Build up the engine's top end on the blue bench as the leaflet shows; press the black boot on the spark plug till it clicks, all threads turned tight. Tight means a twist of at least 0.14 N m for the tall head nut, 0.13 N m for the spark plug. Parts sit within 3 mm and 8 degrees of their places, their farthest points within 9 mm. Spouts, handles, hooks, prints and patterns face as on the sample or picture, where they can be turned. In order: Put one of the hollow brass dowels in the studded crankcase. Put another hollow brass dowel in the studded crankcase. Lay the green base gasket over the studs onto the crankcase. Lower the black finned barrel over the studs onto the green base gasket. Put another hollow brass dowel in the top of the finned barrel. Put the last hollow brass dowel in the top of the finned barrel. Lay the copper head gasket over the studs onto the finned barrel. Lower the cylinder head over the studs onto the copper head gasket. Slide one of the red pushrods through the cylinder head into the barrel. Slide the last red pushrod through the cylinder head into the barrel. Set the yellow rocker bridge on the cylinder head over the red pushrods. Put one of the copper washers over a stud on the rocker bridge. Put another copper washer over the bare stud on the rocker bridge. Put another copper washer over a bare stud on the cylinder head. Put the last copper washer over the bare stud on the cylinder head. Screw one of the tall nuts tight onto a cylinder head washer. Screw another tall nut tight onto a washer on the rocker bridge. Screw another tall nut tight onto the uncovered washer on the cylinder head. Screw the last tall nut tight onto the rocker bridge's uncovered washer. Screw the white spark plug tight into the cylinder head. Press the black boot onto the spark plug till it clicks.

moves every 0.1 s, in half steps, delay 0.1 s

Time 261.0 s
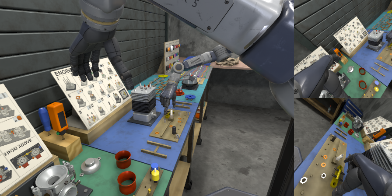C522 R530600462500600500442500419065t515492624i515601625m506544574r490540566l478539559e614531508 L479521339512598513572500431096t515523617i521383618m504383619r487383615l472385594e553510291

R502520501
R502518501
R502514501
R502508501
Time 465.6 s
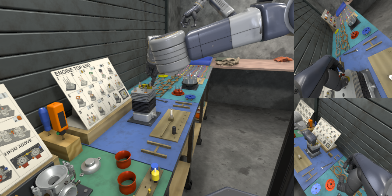C522 R569493540498598482400500508012t517528606i518566608m507544574r490541566l479539559e645496522 L507559465477597503487500401009t515470624i515436625m506456575r490460566l478461559e517508359

L451504481504490529500e497496483
L471506455505490531500
L506510459502490532500t490500501
L561506485501490529500t497500500
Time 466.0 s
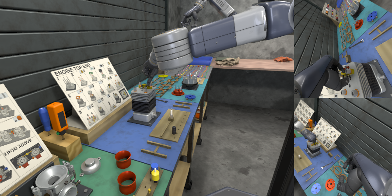C522 R568494540499598482400500508012t517528606i518566608m507544574r490541566l479539559e644495523 L500559461456590503494500400009t516470624i515436625m506456575r490460566l478461559e517507356

L558502517501490531500
L544502543500492529500t499500500i501508499
L488498530499490530500
L450504507499490530500e506502525
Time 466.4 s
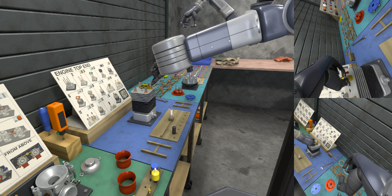C522 R569493540498598482400500508012t517528606i518566608m507544574r490541566l479539559e645495522 L507559466436577499502500400008t515470625i515436626m506456575r490460566l478461559e518511363

L460506485499490530500e504504511
L477508474498488532500
L493510481498488532500t490499500
L513510495497490530500
